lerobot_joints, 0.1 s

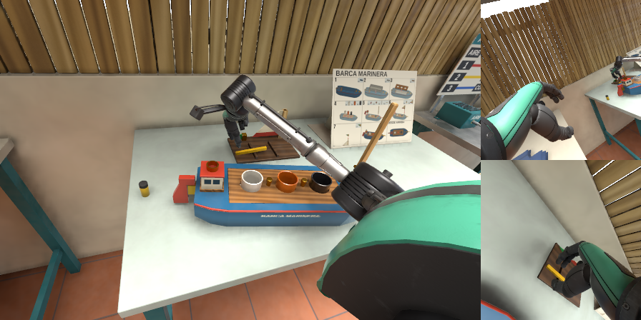R joints 45 52 -22 94 26 -88 30, 573 -451 96, -13 -25 -96, 92 -40 -2, 32, tips 15 23 124, 24 70 125, 6 70 125, -10 40 66, -21 39 60. L joints 112 117 -83 107 156 -67 -48, 367 410 343, 31 -59 -74, -65 43 -62, 61, tips 15 -9 124, 23 -84 125, 7 -84 125, -10 -40 66, -21 -39 59. Torso joints 218. Base. Head -40 32. Camera 138 -57 479, 56 -55 -62, -64 -77 10
{"right_j1.pos": 44.7, "right_j2.pos": 51.9, "right_j3.pos": -22.4, "right_j4.pos": 93.6, "right_j5.pos": 25.6, "right_j6.pos": -88.5, "right_j7.pos": 30.2, "right_grip.pos": 33, "right_thumb_x.pos": 14.6, "right_thumb_y.pos": 23.4, "right_thumb_z.pos": 124.2, "right_index_x.pos": 23.7, "right_index_y.pos": 70.2, "right_index_z.pos": 125.4, "right_middle_x.pos": 6.3, "right_middle_y.pos": 70.4, "right_middle_z.pos": 125.3, "right_ring_x.pos": -9.9, "right_ring_y.pos": 40.4, "right_ring_z.pos": 66.1, "right_little_x.pos": -21.0, "right_little_y.pos": 39.0, "right_little_z.pos": 59.8, "left_j1.pos": 111.6, "left_j2.pos": 117.4, "left_j3.pos": -83.2, "left_j4.pos": 107.0, "left_j5.pos": 156.1, "left_j6.pos": -66.6, "left_j7.pos": -47.8, "left_grip.pos": 63, "left_thumb_x.pos": 15.2, "left_thumb_y.pos": -8.6, "left_thumb_z.pos": 124.4, "left_index_x.pos": 23.4, "left_index_y.pos": -84.3, "left_index_z.pos": 125.5, "left_middle_x.pos": 6.7, "left_middle_y.pos": -84.2, "left_middle_z.pos": 125.3, "left_ring_x.pos": -9.9, "left_ring_y.pos": -40.3, "left_ring_z.pos": 65.9, "left_little_x.pos": -21.1, "left_little_y.pos": -38.8, "left_little_z.pos": 59.4, "t1.pos": 217.6, "forward.pos": 0.0, "left.pos": 0.0, "turn_left.pos": 0.0, "pan.pos": -40.0, "tilt.pos": 31.6}

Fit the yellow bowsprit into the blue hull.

{"right_j1.pos": 47.2, "right_j2.pos": 49.5, "right_j3.pos": -25.0, "right_j4.pos": 86.7, "right_j5.pos": 19.3, "right_j6.pos": -86.2, "right_j7.pos": 32.2, "right_grip.pos": 33, "right_thumb_x.pos": 14.7, "right_thumb_y.pos": 23.3, "right_thumb_z.pos": 124.2, "right_index_x.pos": 23.7, "right_index_y.pos": 70.3, "right_index_z.pos": 125.4, "right_middle_x.pos": 6.3, "right_middle_y.pos": 69.9, "right_middle_z.pos": 125.2, "right_ring_x.pos": -10.0, "right_ring_y.pos": 40.4, "right_ring_z.pos": 65.5, "right_little_x.pos": -20.8, "right_little_y.pos": 39.1, "right_little_z.pos": 60.0, "left_j1.pos": 111.7, "left_j2.pos": 117.4, "left_j3.pos": -83.2, "left_j4.pos": 107.0, "left_j5.pos": 156.1, "left_j6.pos": -66.6, "left_j7.pos": -47.9, "left_grip.pos": 63, "left_thumb_x.pos": 15.4, "left_thumb_y.pos": -8.2, "left_thumb_z.pos": 124.4, "left_index_x.pos": 23.3, "left_index_y.pos": -83.7, "left_index_z.pos": 125.4, "left_middle_x.pos": 6.7, "left_middle_y.pos": -84.1, "left_middle_z.pos": 125.3, "left_ring_x.pos": -9.9, "left_ring_y.pos": -40.4, "left_ring_z.pos": 65.3, "left_little_x.pos": -20.8, "left_little_y.pos": -38.8, "left_little_z.pos": 59.3, "t1.pos": 217.6, "forward.pos": 0.0, "left.pos": 0.1, "turn_left.pos": 0.0, "pan.pos": -40.0, "tilt.pos": 31.6}
